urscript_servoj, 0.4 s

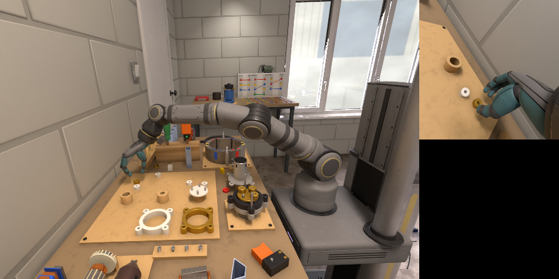R joints -11 51 -43 52 57 58 -45, 674 -38 48, -1 0 -100, 96 27 -1, 28, tips 12 19 105, 20 59 105, 6 60 105. Torso joints 427. Base. Camera 418 614 383, -1 -94 -33, -100 2 -3
servoj([-0.1930, 0.8950, -0.7537, 0.9048, 1.0025, 1.0189, -0.7864])
rq_move(166)
set_thumb([0.012, 0.019, 0.105])
set_index([0.020, 0.059, 0.105])
set_middle([0.006, 0.060, 0.105])
set_torso([0.427])
set_base([0.000, 0.000, 0.0000])

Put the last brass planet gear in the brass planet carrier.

servoj([-0.1850, 0.9173, -0.7367, 0.9157, 1.0155, 0.9806, -0.7986])
set_thumb([0.013, 0.019, 0.105])
set_index([0.020, 0.058, 0.105])
set_base([0.000, 0.000, 0.0001])
